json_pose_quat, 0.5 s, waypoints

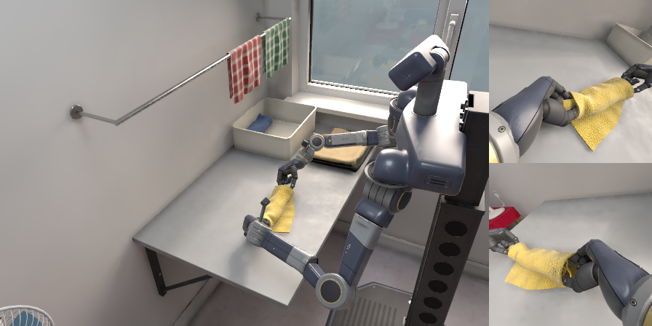R 493 -111 798, -19 75 -63, 98 14 -13, 10, tips 14 28 124, 15 63 125, 7 43 74, -10 40 66, -21 39 60. L 496 110 795, -22 -75 -63, -98 17 13, 0, tips 18 -38 123, 17 -58 124, 7 -45 62, -10 -43 56, -22 -42 51. Base. Camera 30 1098 1808, 39 -73 -56, -90 -43 -7
{"right": {"position": [0.493, -0.111, 0.798], "rotation": [0.361, -0.612, -0.663, -0.234], "gripper": 0.010, "thumb": [0.014, 0.028, 0.124], "index": [0.015, 0.063, 0.125], "middle": [0.007, 0.043, 0.074], "ring": [-0.010, 0.040, 0.066], "little": [-0.021, 0.039, 0.060]}, "left": {"position": [0.496, 0.110, 0.795], "rotation": [0.366, 0.602, -0.673, 0.228], "gripper": 0.000, "thumb": [0.018, -0.038, 0.123], "index": [0.017, -0.058, 0.124], "middle": [0.007, -0.045, 0.062], "ring": [-0.010, -0.043, 0.056], "little": [-0.022, -0.042, 0.051]}, "base": [0.000, 0.000, 0.000]}

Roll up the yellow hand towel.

{"right": {"position": [0.493, -0.150, 0.810], "rotation": [0.362, -0.612, -0.663, -0.234], "gripper": 0.003, "thumb": [0.015, 0.034, 0.124], "index": [0.016, 0.058, 0.125], "middle": [0.006, 0.043, 0.075]}, "left": {"position": [0.495, 0.110, 0.795], "thumb": [0.016, -0.044, 0.121], "index": [0.018, -0.050, 0.122], "middle": [0.007, -0.045, 0.063], "little": [-0.021, -0.042, 0.051]}}
